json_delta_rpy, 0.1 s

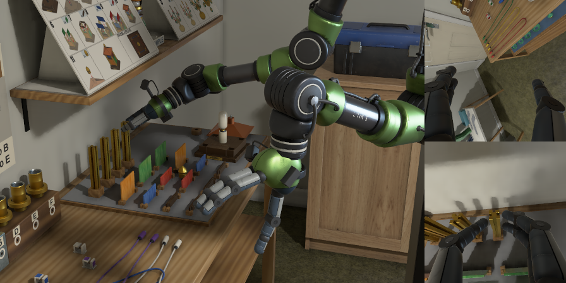R 678 -416 143, 76 -31 -57, -38 -93 -1, 24, tips 0 -21 145, 12 20 147, -12 19 146. L 461 419 272, 64 29 -71, -65 -29 -71, 126, tips 0 75 145, 12 -74 147, -12 -74 147. Base. Camera 558 1346 790, -6 -93 -37, -100 7 0

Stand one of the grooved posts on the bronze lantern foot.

{"right": {"position": {"x": 0.8, "y": -0.5, "z": -0.1}, "grip": 0.13, "thumb": {"thumb_x": 0.0, "thumb_y": 1.0, "thumb_z": 0.0}, "index": {"index_x": 0.0, "index_y": -1.5, "index_z": 0.0}, "middle": {"middle_x": 0.0, "middle_y": -1.5, "middle_z": 0.0}}}
